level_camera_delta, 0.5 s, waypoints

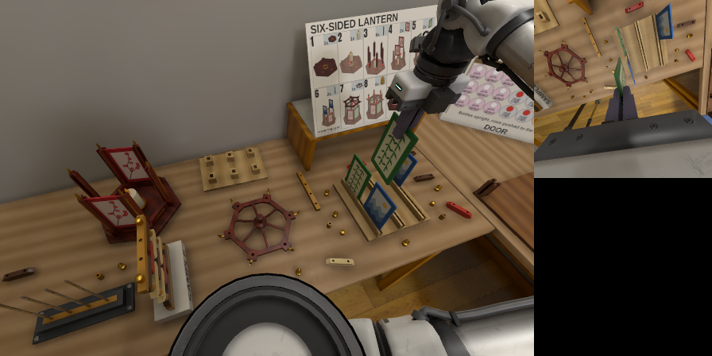R 272 338 383, 0 100 0, 98 0 21, 3. Base. Head 0 52. Camera 683, 0 79 62, 100 0 0

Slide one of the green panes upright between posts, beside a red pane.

R294484498500525501497 B500500500 E500499
